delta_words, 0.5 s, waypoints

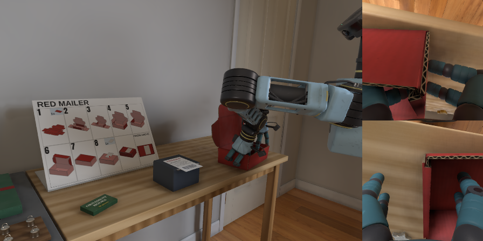R 380 321 1123, 3 100 3, -64 4 -77, 111, tips 19 -66 131, 19 61 133, -19 63 132, -19 -66 131. L 235 352 966, -21 93 30, -65 10 -75, 4, tips 19 12 106, 19 -8 105, -19 -9 105, -19 11 106. Base. Camera 361, 1 18 98, 100 -4 0

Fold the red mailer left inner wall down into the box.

R left 79 up 70 near 41 tipnear 3 ccw 1 tipleft 4 close 18t500509501i500495500m500492500r500511502 L down 1 tipaway 0 close 4t500497498i500504498m500504498r500494497 B500500500
